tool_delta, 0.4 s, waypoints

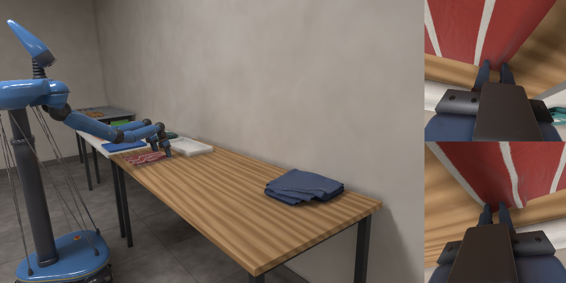R -347 611 2084, 19 97 14, -45 -4 89, 18. L -481 611 2261, 17 98 13, -67 2 74, 25. Base. Camera 628, -1 24 97, 100 5 0

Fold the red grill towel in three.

R501504502500500500482 L500494502500501500481 B500500500
